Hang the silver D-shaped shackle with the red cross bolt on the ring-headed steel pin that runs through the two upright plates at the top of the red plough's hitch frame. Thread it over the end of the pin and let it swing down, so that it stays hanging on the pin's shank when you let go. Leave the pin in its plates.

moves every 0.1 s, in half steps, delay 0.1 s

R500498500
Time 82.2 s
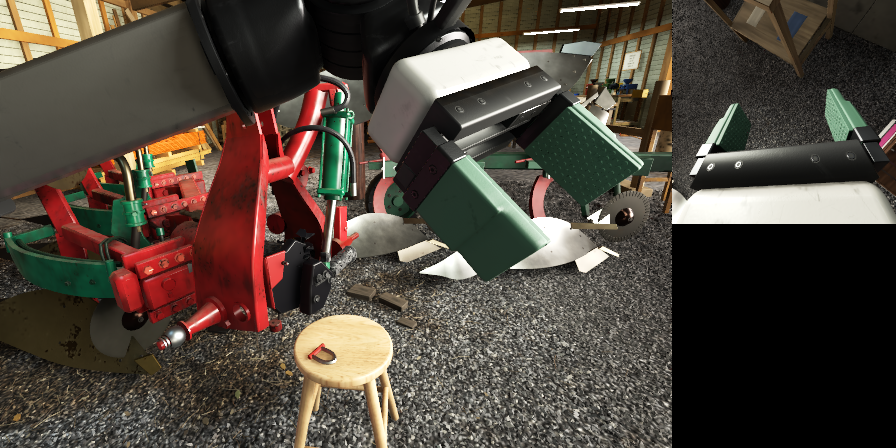C520 R530517292552565444419517444094e481492316

R495506511
R490516531500498500500
R482530558500496500500
R476542579500494500500
R472550589500494500500
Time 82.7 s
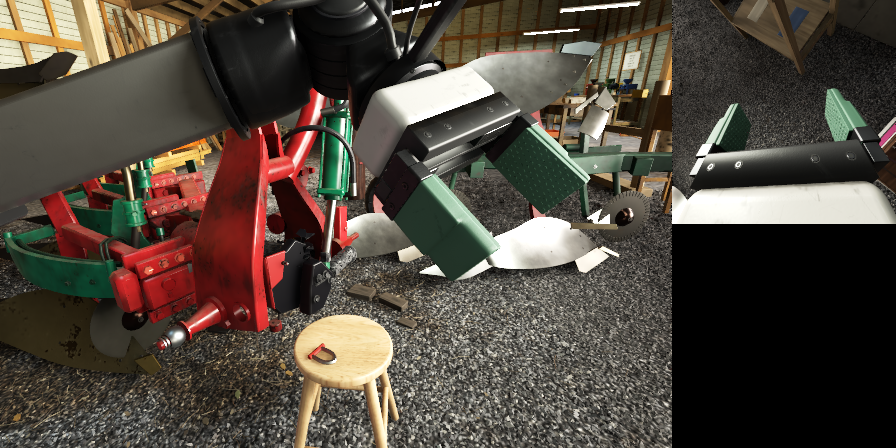C520 R528520298553564445420517443094e478495322

R470550592501494498500
R470550592500494500500
R470550592500494500500
R470550592500494500500
R470550592502494501500
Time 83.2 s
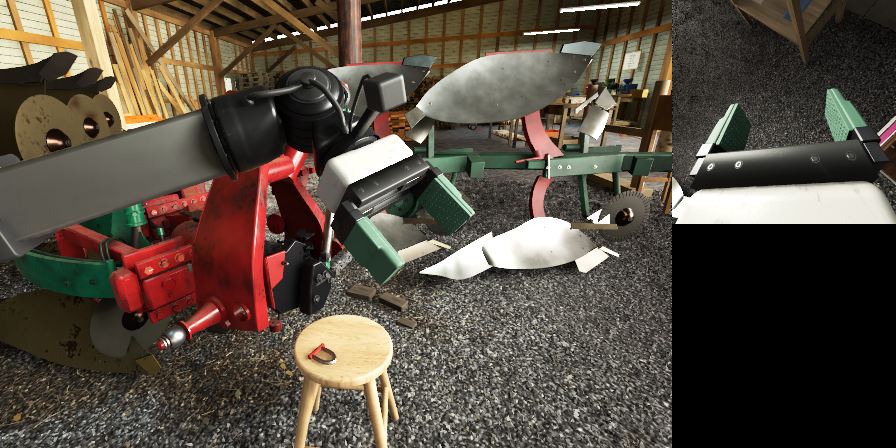C520 R519535325556564448423517438094e469507342

R471552591502494501500
R471550591500494500500
R471552591500492500500
R473552592499492502500
R472554589499494502500
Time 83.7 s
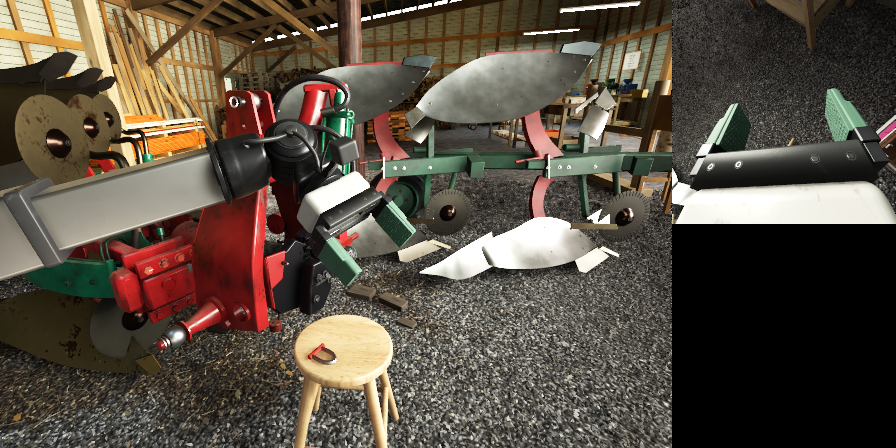C520 R511548349559564451427516434094e460520362

R472554589499494502500
R472554589500492500500
R472556589500492500500
R470556588499494502500
R470558588499494502500
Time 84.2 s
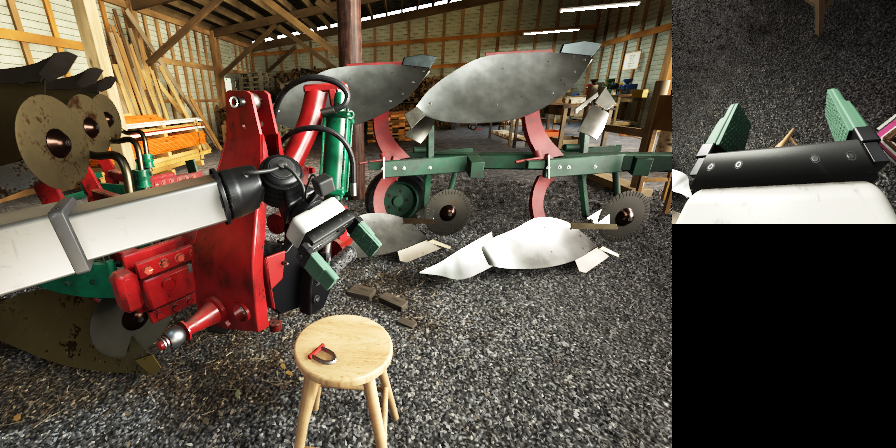C520 R504563372562563453431515429094e452533381

R473558587499494502500
R472560584499494502500
R474562583499494502500
R474564583499494502500
R475566581499494502500
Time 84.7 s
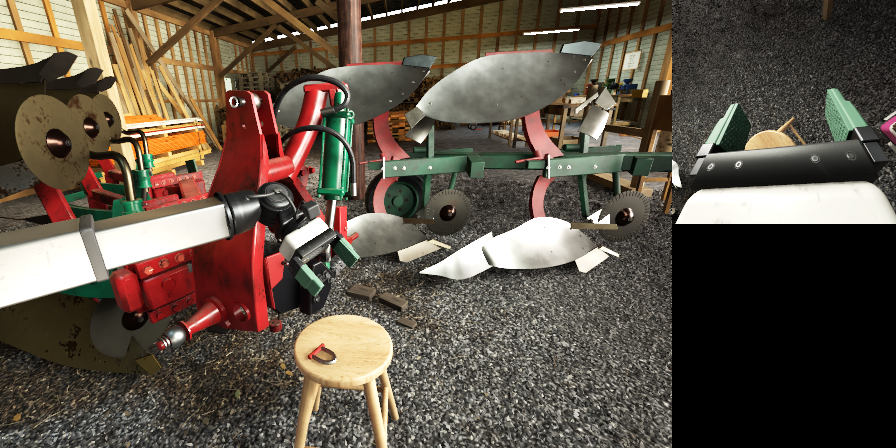C520 R496580395564563455435513425094e445547401

R475566581497494501500
R474568578497494501500
R475572577499494502500
R476574575499496502500
R478578572497496501500
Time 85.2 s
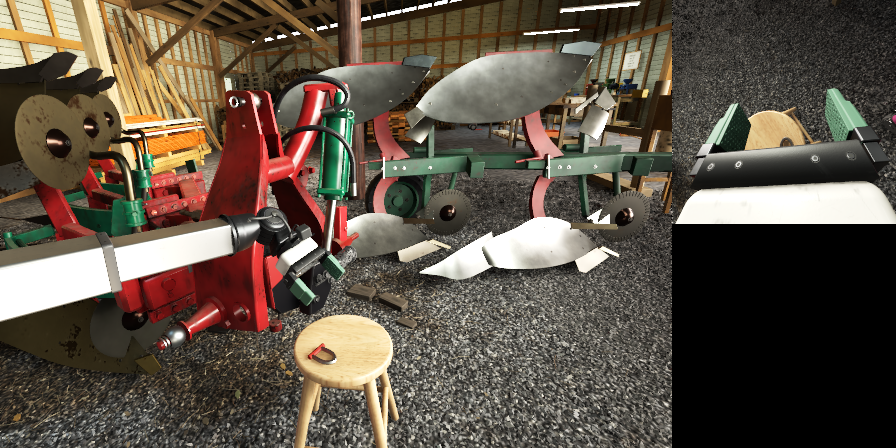C520 R489598416565562457438511422094e439564419

R479580567497496501500
R479584563497496501500
R480586558496496502500
R483590553496498502500
R484596547496498502500
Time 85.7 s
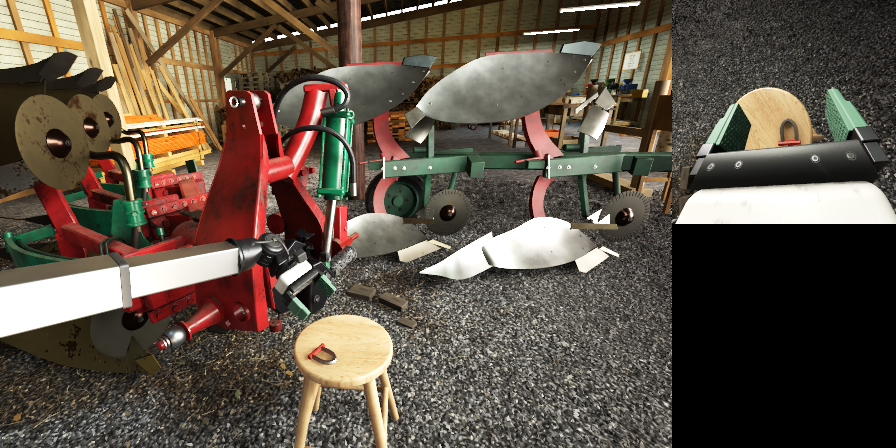C520 R484621433566561457441507420094e434584435

R488598537496498502500
R489594529495498504500
R494584517494500506500
R496564510496500507500
R499546502497500505500
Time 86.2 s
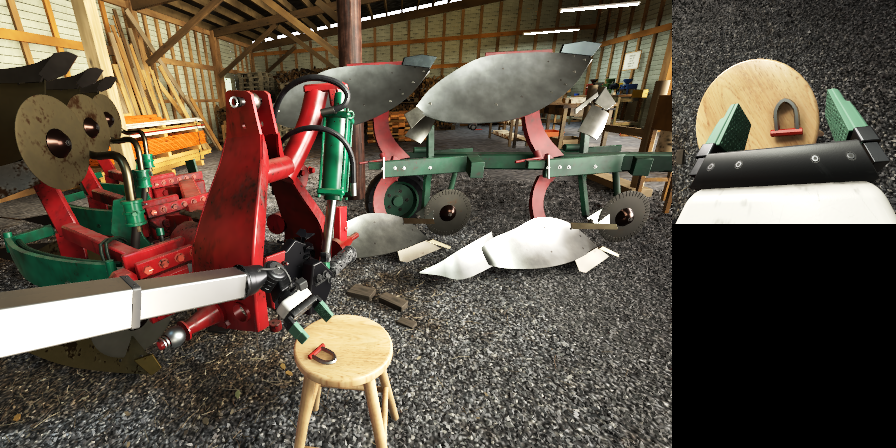C520 R481645441565561454441502419094e432606445

R500524500
R501510498
R498502499
hold
hold
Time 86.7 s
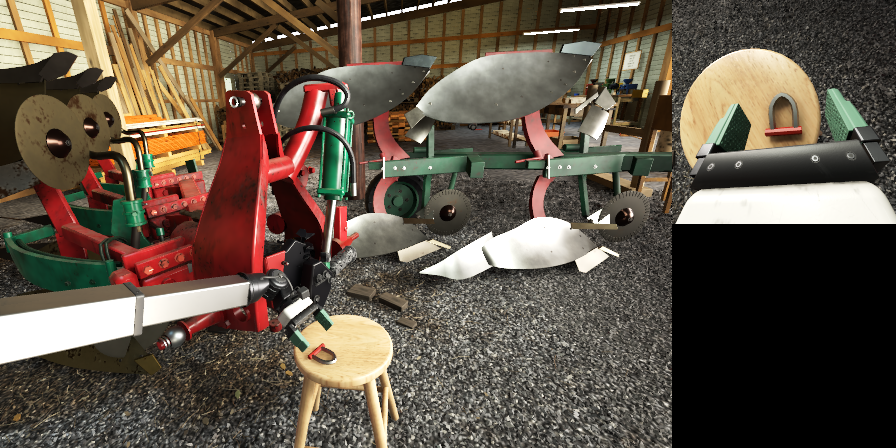C520 R481650441564561454441500419094e433613446

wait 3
R501496498
R501494498
hold
R501496498
hold
hold
R507514500500502500500
R517542504500506500483
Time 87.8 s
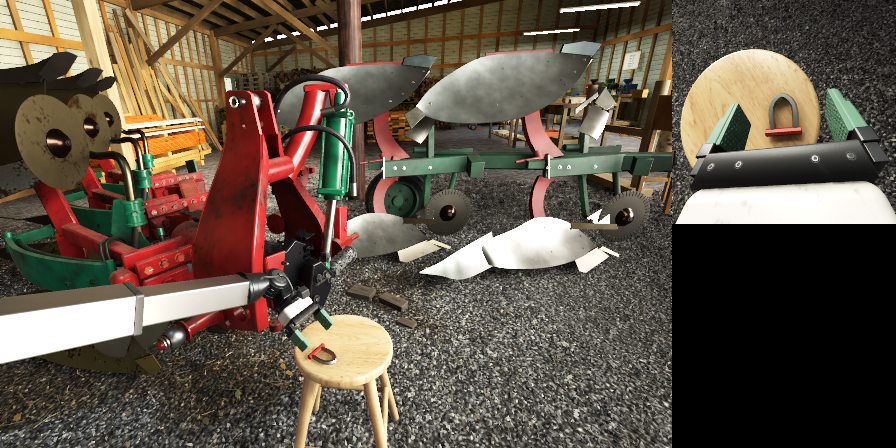C520 R481650441564561454441500419094e433612446

R522554502500506500500
R519548500
R512534496
R508524495
R503516495
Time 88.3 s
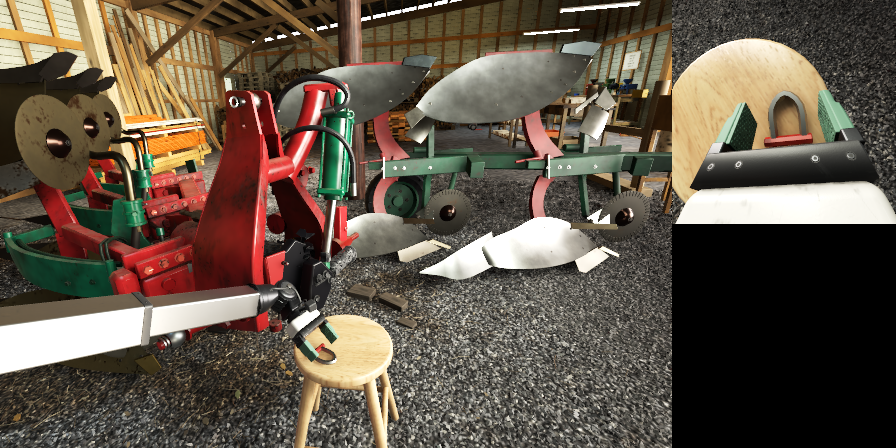C520 R485661441563561452439500421077e438623448

R502510497
R501504498
hold
R500498500500500500460
R500498500500500500460
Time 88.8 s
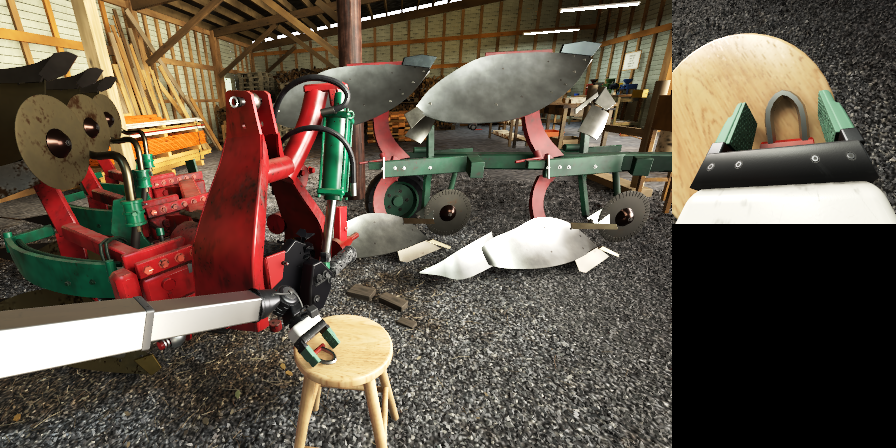C520 R486664440563561452439500421077e438625447

R500498500500500500460
R501496498500500500460
R501496498500500500490
R501496498500500500490
R498494499502500501490
R498482499
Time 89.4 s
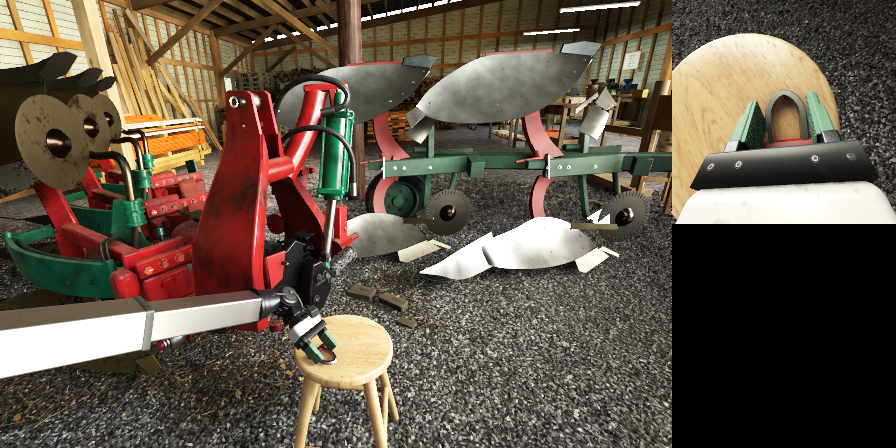C520 R486664440563561452439500421051e438626447

R500466500500500500500
R500448500
R500436500
R499438497
R501450498
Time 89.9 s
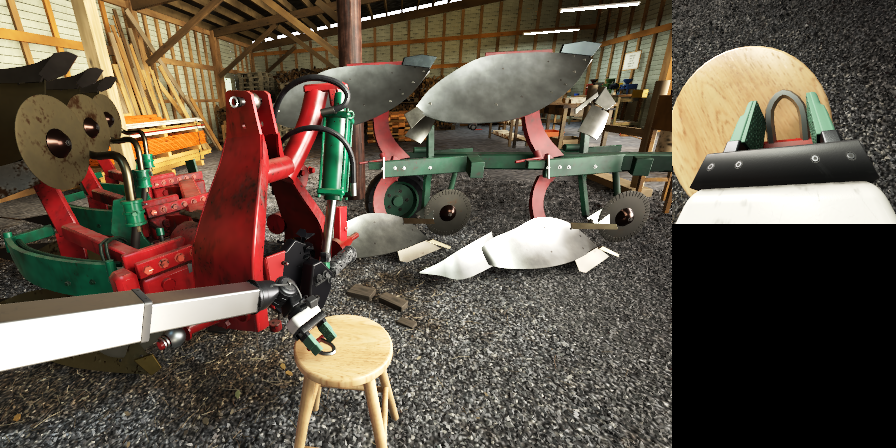C520 R486655441562561452439500421051e438617447

R501472498
R500490500
hold
hold
R499472502503496502500
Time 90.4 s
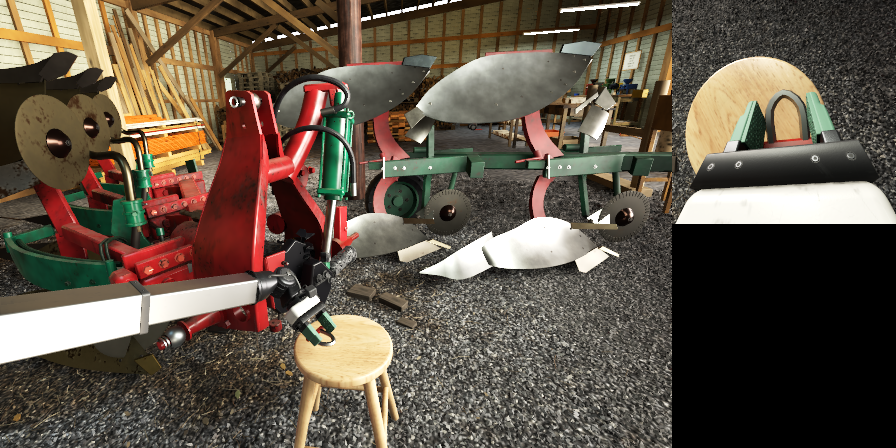C520 R486649441563561452439500421051e438612447

R498444506507490504500
R498414511511482505500
R498398515513478506500
R495388516515476507500
R494388517514476504500
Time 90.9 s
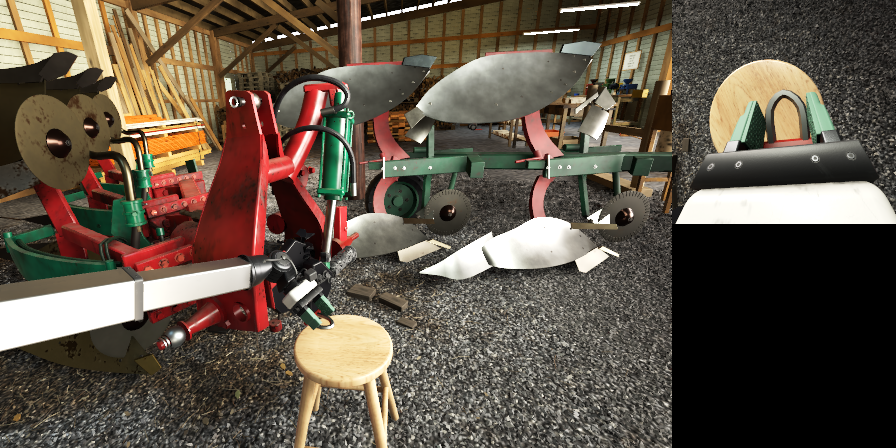C520 R485634443565566463448503415051e436596444

R495388518512476503500
R494388520511476502500
R493388522511476502500
R492388523510478499500
R492388523510478499500
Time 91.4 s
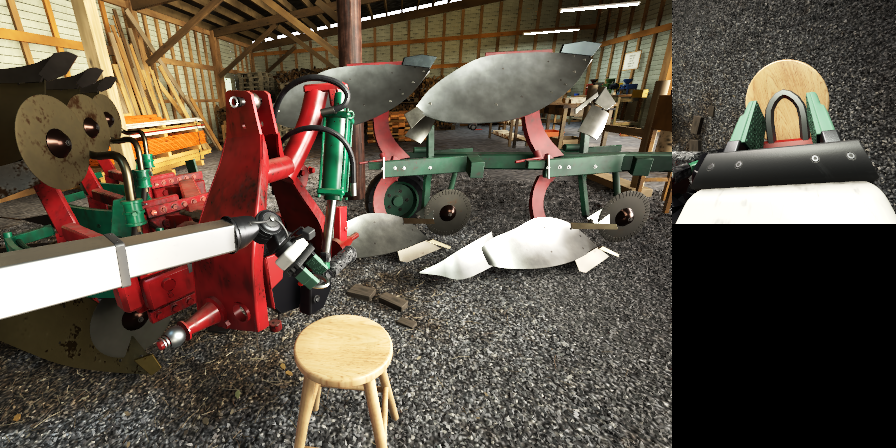C520 R483606448568572485467511406051e432568438

R491388525510478499500
R491388525508478498500
R489388529508478498500
R489390529506478499500
R488390530506478499500
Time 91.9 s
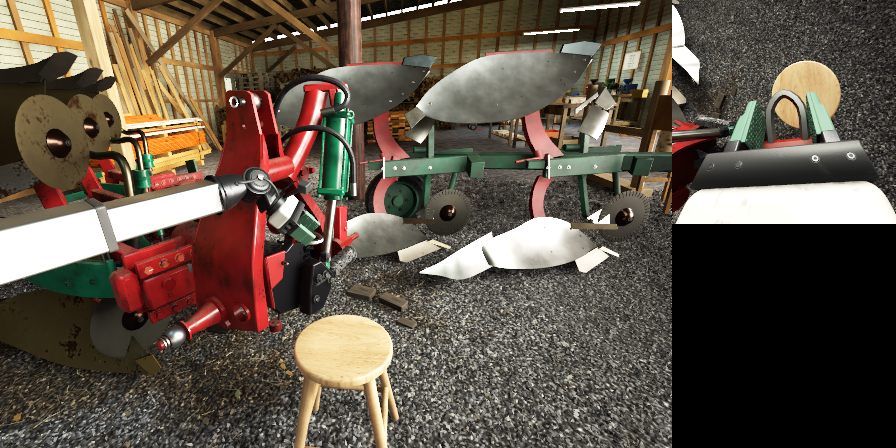C520 R481578455570572504486519403051e429543436

R489390533506478499500
R487390535504478498500
R486392536504478498500
R485392538504478498500
R486392541504478498500
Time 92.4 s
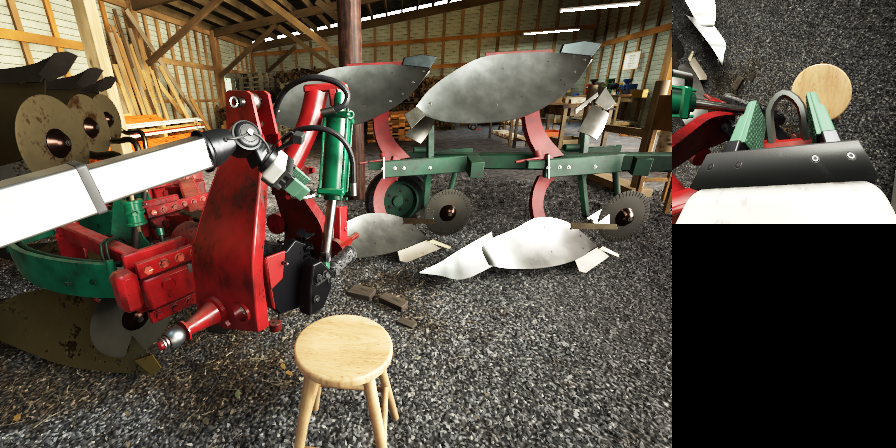C520 R477550464568570520506523403051e427519437

R485394543501478498500
R484396544501478498500
R484396547500478500500
R485398550500476500500
R483402553499476502500
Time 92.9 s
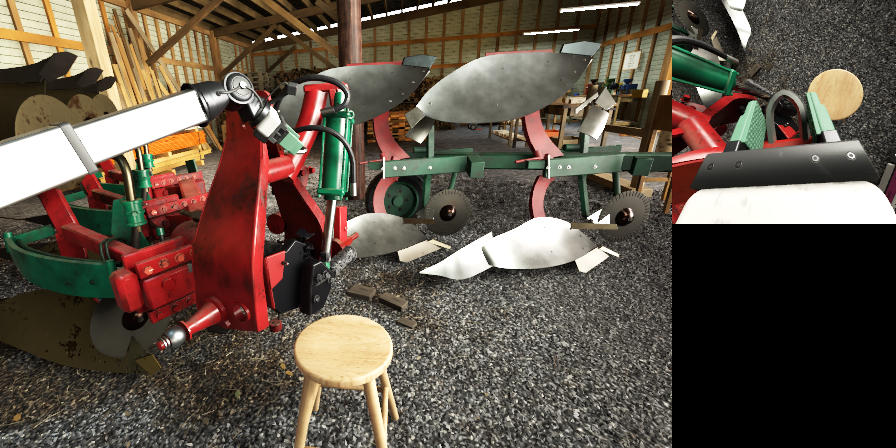C520 R473523476563569534525524406051e426495442

R482404558499476502500
R482404562497476501500
R483410568496474502500
R481414571495472504500
R481420578492472505500
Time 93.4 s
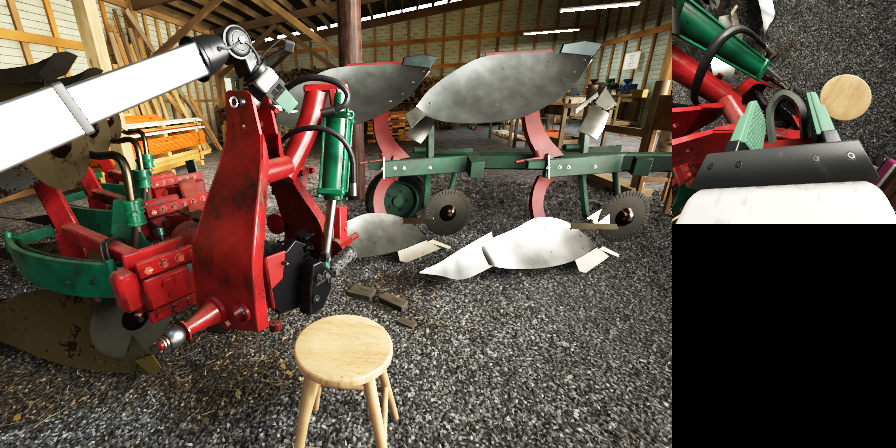C520 R468499492553571546545522413051e427472452

R484426582492472505500
R488442582492472505500
R490454576493474507500
R491468563494480506500
R493478548495486504500
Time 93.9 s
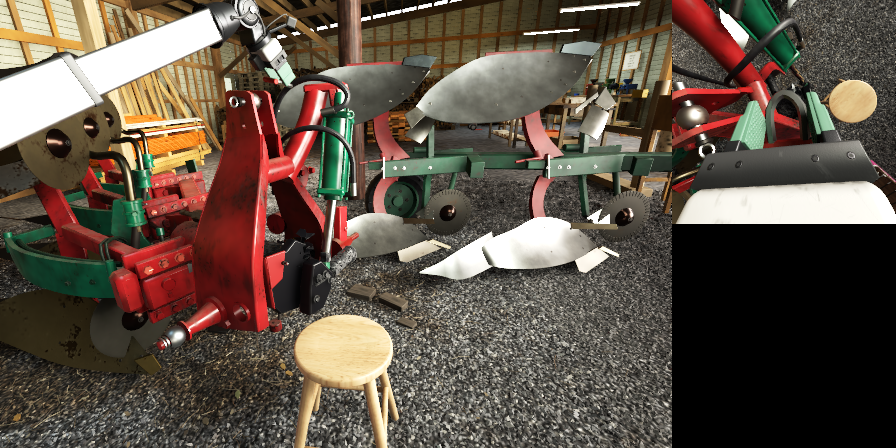C520 R464483513538577552564519426051e431455470

R497490524496492502500
R499494509499496502500
hold
hold
hold
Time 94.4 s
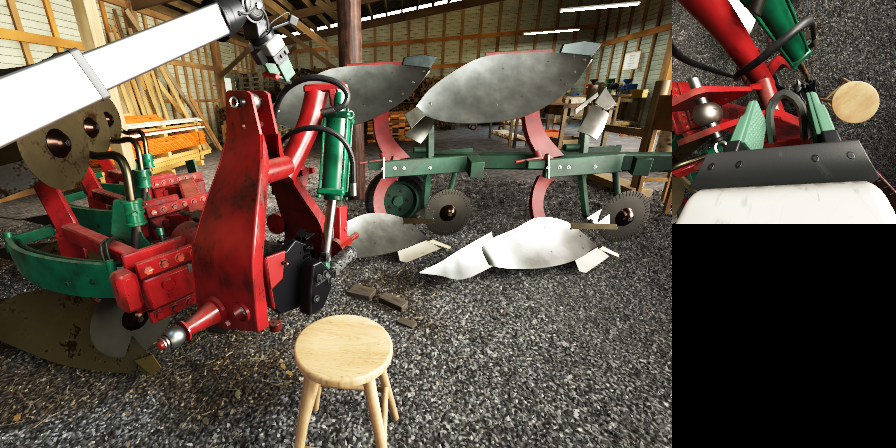C520 R463481520532579552569518430051e433451477

hold
hold
R500494496
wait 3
R495488518498498503500
R488478542496496507500
R479470570495492508500
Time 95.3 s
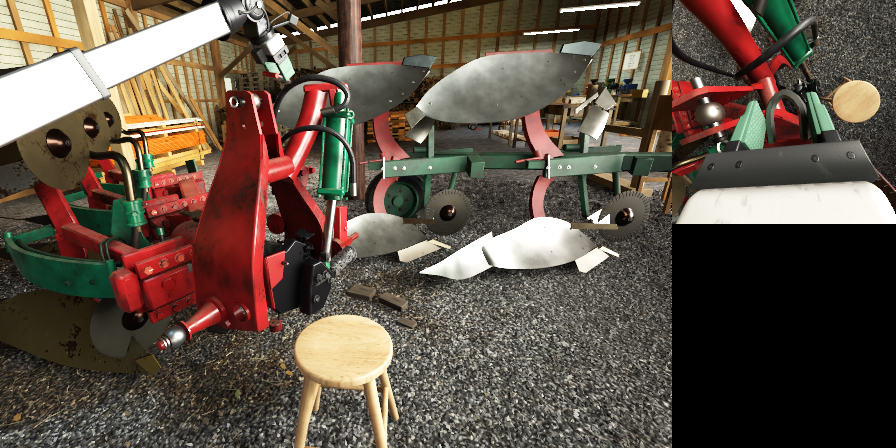C520 R462480523531580552569518430051e433451478

R472468584494490510500
R471470595490488512500
R472474596490488512500
R472478596490488512500
R471484598489490514500
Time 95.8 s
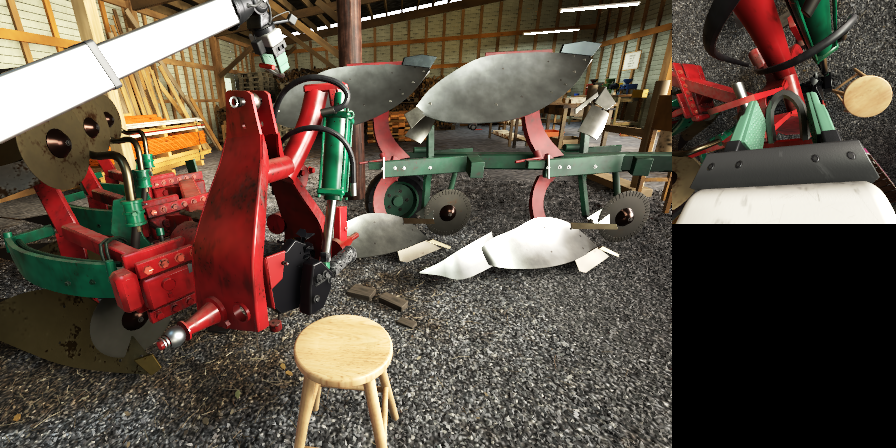C520 R456474546518586547574520436051e433441501

R474494597487490513500
R474504597487488513500
R476514587487490513500
R482524574488492511500
R486532555492494509500
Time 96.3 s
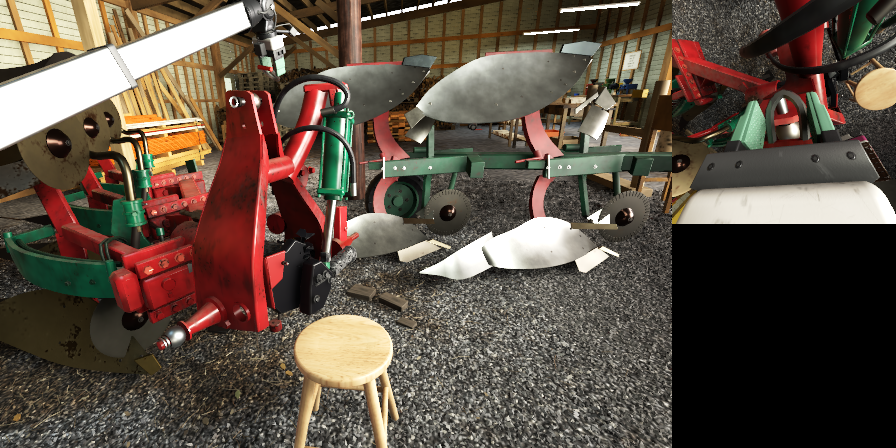C520 R449476570504593537577521440051e434438530

R491536540494496506500
R496532521
R498526511497500501500
R501518503
R502512501
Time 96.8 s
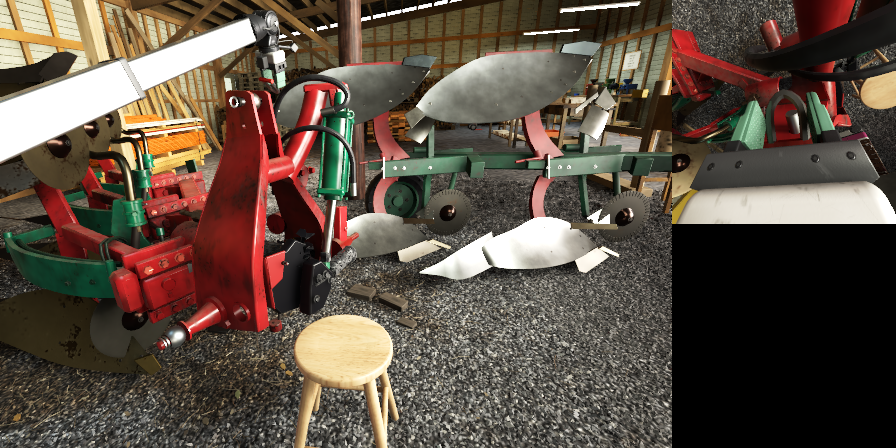C520 R447485579500594533578521441051e434446542

R501504498
R502500497
hold
hold
R499494497
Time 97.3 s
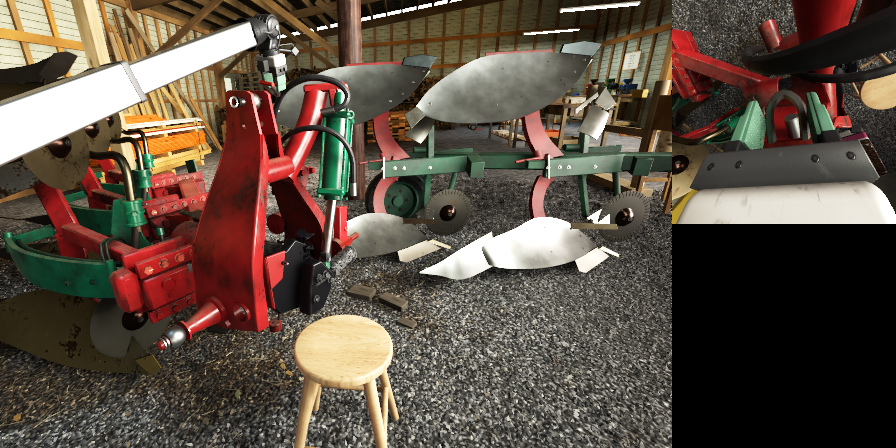C520 R447487579500594533578521441051e434448542

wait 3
R495510497499500502506
R490524494
R489528491
R490520489
R491514487
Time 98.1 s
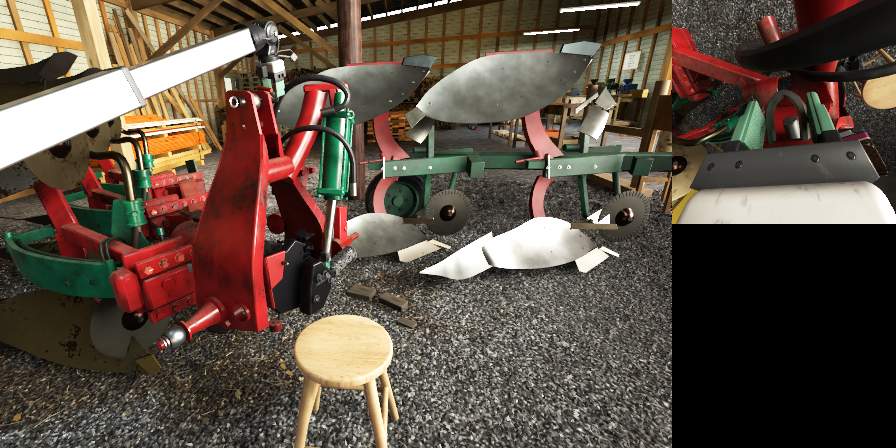C520 R445492578499595533578521441052e433452542

R493510489
R495506490
R495504492
R496504495
R498504496
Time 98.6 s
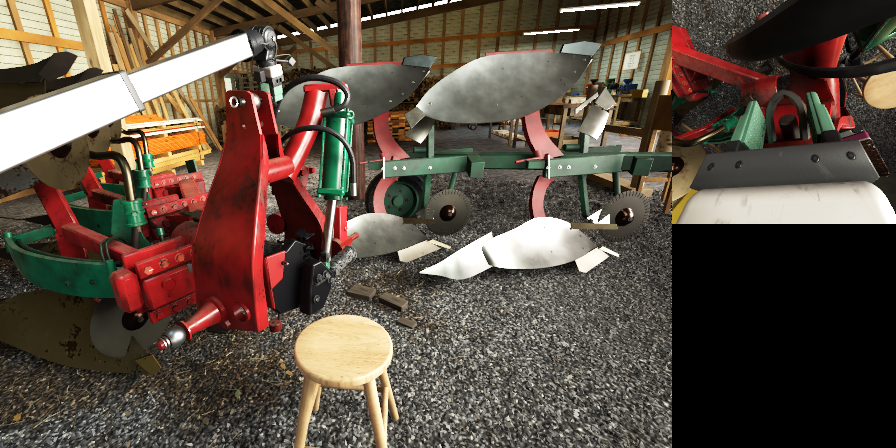C520 R443495576499594533578521441052e431456539

R499502494
R497504493
R497504493
R497504493
hold
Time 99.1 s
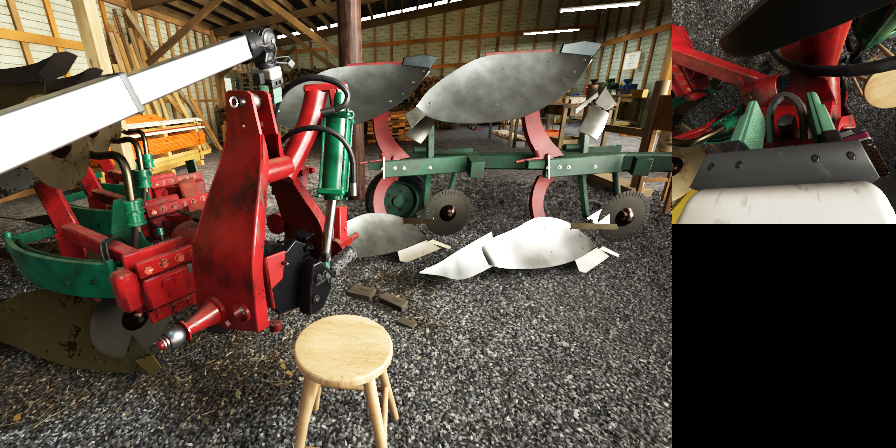C520 R443497575499595532578521441052e431457539

R498500496
hold
hold
R499500497501500498528
hold
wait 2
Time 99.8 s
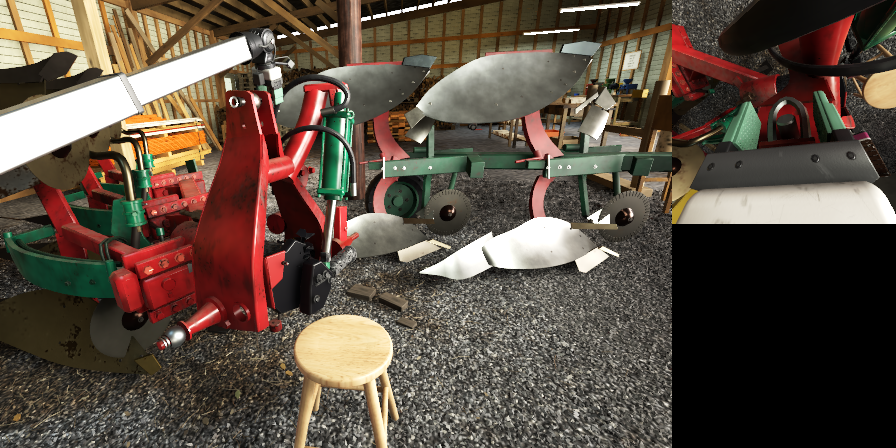C520 R442497575500595533578521441080e430458538

R500488496
R501472491503500499500
R501448487509502496500
R502426485518502490500
R499412487526504486500
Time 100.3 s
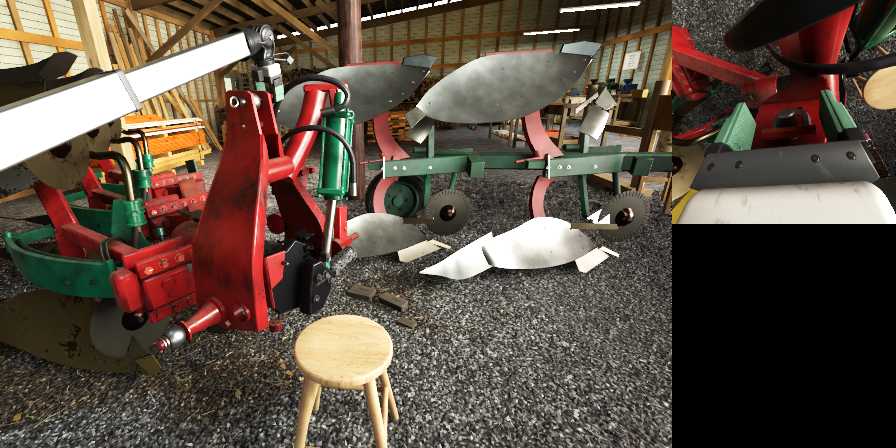C520 R442493574501594535578521441080e429454536

R495408490532504483500
R489412488535504482500
R482412484535504482500
R479426482531504484500
R479444477525504487500
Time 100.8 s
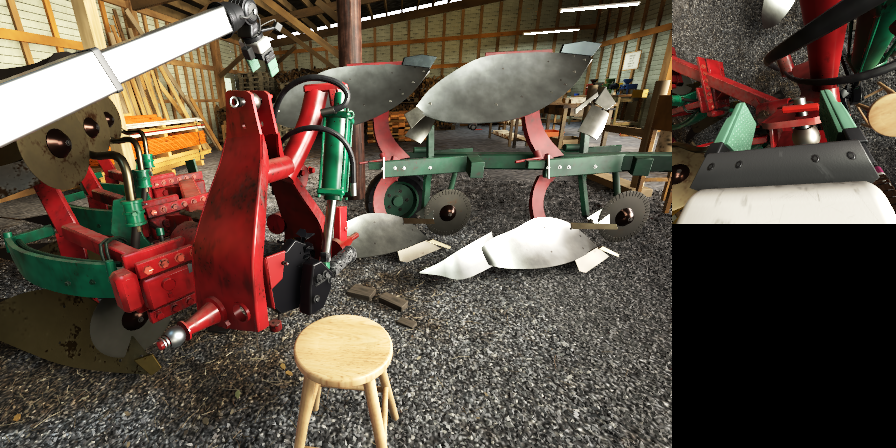C520 R440471571515580559579526445080e421441522

R485466479517502492500
hold
hold
hold
hold
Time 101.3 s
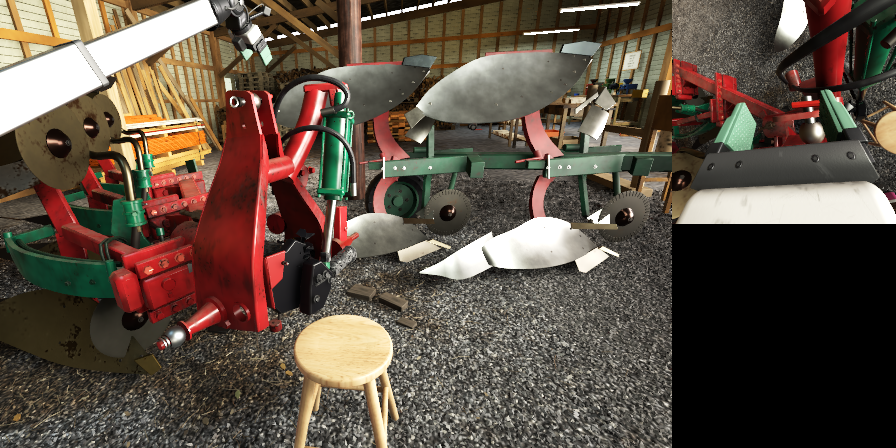C520 R437463568521570568580528447080e415438515

hold
hold
hold
hold
hold
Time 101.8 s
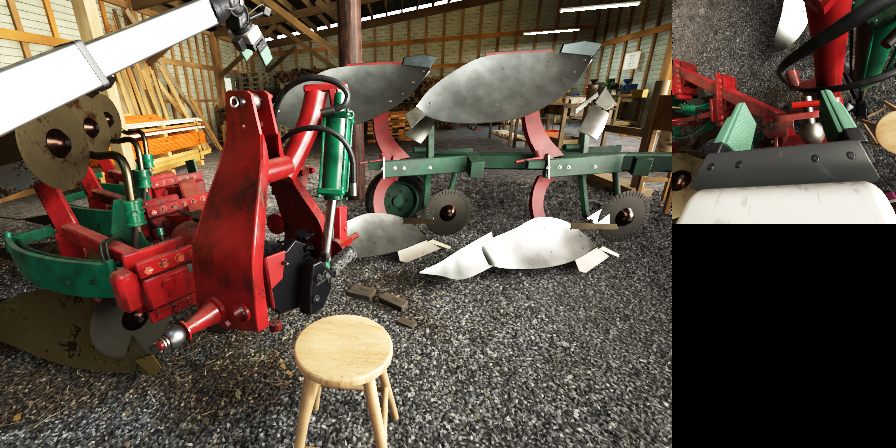C520 R437464568521570568580528447080e415438515

hold
hold
hold
hold
hold
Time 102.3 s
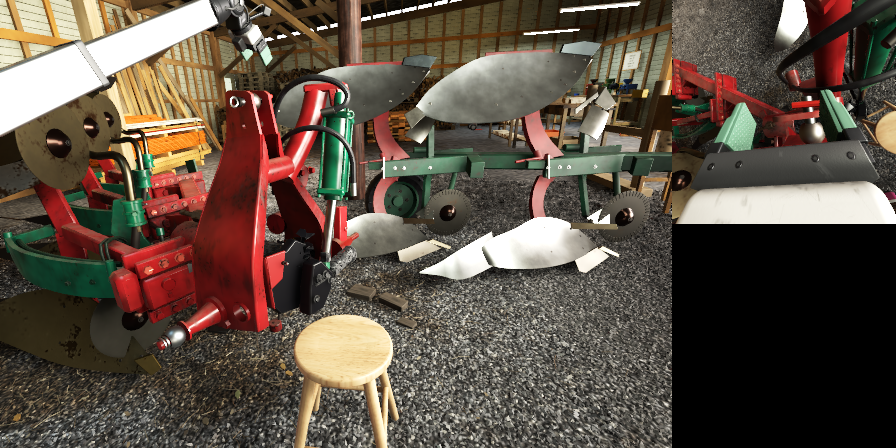C520 R437464568521570568580528447080e415438515

done
